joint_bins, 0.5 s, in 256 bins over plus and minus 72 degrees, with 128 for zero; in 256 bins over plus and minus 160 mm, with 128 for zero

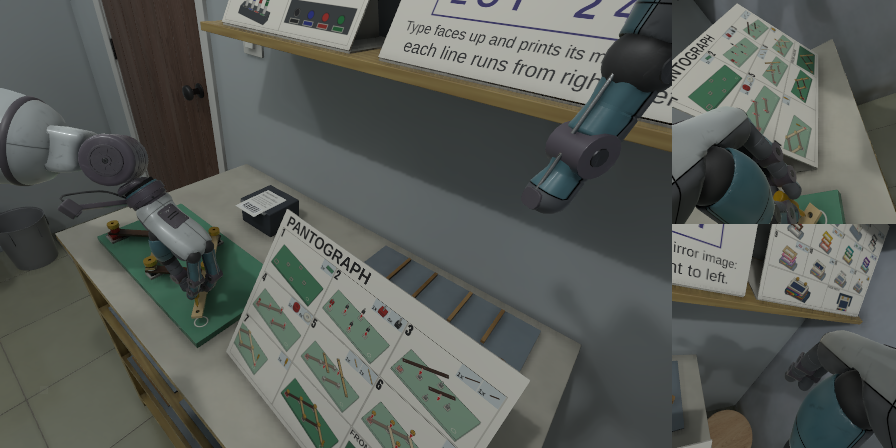R joints 149 38 -81 117 -92 115 -78, 590 -99 522, 0 -1 -100, 87 -50 0, 119, tips 21 -14 152, 30 130 154, 6 130 155. L joints 105 108 -93 136 106 -44 -39, 406 397 113, 2 -2 -100, -58 82 -3, 2, tips 22 -44 153, 34 -65 154, 9 -69 155. Torso joints 434. Base. Camera 334 -136 609, 48 66 -58, 83 -56 6

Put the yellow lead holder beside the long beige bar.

128 128 128 128 128 128 128 255 128 128 128 128 128 128 128 128 128 126 128 125 128 127 133 125 0 128 127 128 128 128 128 128 128 128 128 128 128 128
